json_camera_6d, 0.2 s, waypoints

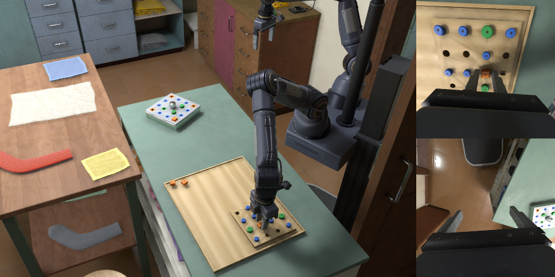R 259 -450 1876, 1 77 64, -67 47 -57, 110. L 187 293 1399, 1 77 64, 39 58 -71, 30. Base. Camera 1157, -1 -77 -64
{"right": {"position": [0.259, -0.450, 1.876], "rotation": [0.739, 0.424, -0.524, -0.674, 0.474, -0.566], "gripper": 0.110}, "left": {"position": [0.187, 0.293, 1.399], "rotation": [0.919, -0.256, 0.301, 0.395, 0.585, -0.709], "gripper": 0.030}, "base": [0.000, 0.000, 0.000]}

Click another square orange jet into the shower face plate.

{"right": {"position": [0.259, -0.450, 1.876], "rotation": [0.739, 0.425, -0.523, -0.674, 0.473, -0.567], "gripper": 0.110}, "left": {"position": [0.186, 0.297, 1.403], "rotation": [0.918, -0.256, 0.302, 0.396, 0.584, -0.709], "gripper": 0.030}, "base": [0.000, 0.000, 0.000]}
